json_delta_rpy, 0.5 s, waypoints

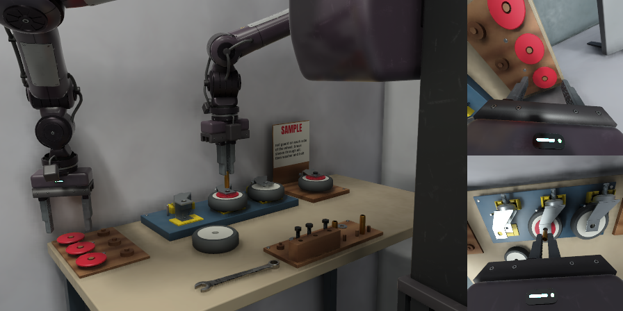R 488 80 959, 0 0 -100, 16 -99 0, 10. L 492 448 884, 7 -3 -100, 35 94 0, 68. Base. Camera -447 506 1202, 88 -42 -20, -44 -90 -3

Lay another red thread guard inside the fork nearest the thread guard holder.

{"right": {"position": {"x": -0.7, "y": -1.3, "z": -3.7}, "grip": 0.00}, "left": {"position": {"x": -0.3, "y": -1.1, "z": -6.9}, "rotation": {"roll": -0.3, "pitch": 0.2, "yaw": -0.3}}, "base": {"forward": 0.0, "left": -0.1, "turn_left": 0.0}}
